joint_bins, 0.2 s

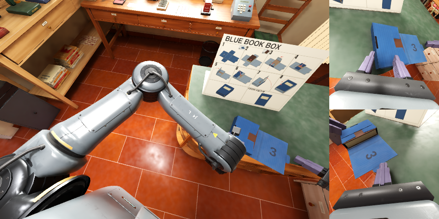R joints 94 74 -119 72 -30 59 -135, 534 -468 864, 33 77 -54, 92 -39 0, 0. L joints 90 -6 -102 101 -64 -53 -2, 461 -188 885, 70 -36 -61, -29 -93 22, 52. Torso joints 310. Base. Camera 212 32 1421, 36 22 -91, 52 -85 0

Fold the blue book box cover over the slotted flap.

128 128 128 128 128 128 128 0 128 128 128 128 128 128 128 141 128 128 128 128
